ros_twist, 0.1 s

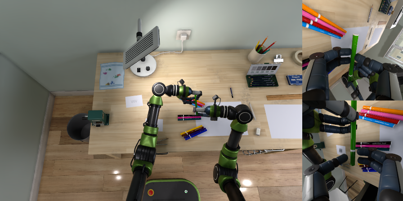R 596 -125 123, 25 62 -75, -1 -77 -64, 20, tips 0 -19 129, 12 18 130, -12 18 131. L 668 -142 116, -14 -75 -65, 5 -66 75, 5, tips 0 12 128, 12 -10 130, -12 -10 130. Camera 296 117 1076, 36 0 -93, -3 -100 -1

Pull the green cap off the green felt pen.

right_twist: {linear: {x: -0.005, y: 0.003, z: 0.002}, angular: {x: 0.45, y: 0.62, z: 0.27}}
right_gripper: {position: 0.020}
right_thumb: {thumb_x: 0.000, thumb_y: 0.000, thumb_z: 0.000}
right_index: {index_x: 0.000, index_y: 0.000, index_z: 0.000}
right_middle: {middle_x: 0.000, middle_y: 0.000, middle_z: 0.000}
left_twist: {linear: {x: 0.000, y: 0.000, z: 0.000}, angular: {x: 0.00, y: 0.00, z: 0.00}}
left_gripper: {position: 0.000}
left_thumb: {thumb_x: 0.000, thumb_y: 0.000, thumb_z: 0.000}
left_index: {index_x: 0.000, index_y: 0.000, index_z: 0.000}
left_middle: {middle_x: 0.000, middle_y: 0.000, middle_z: 0.000}
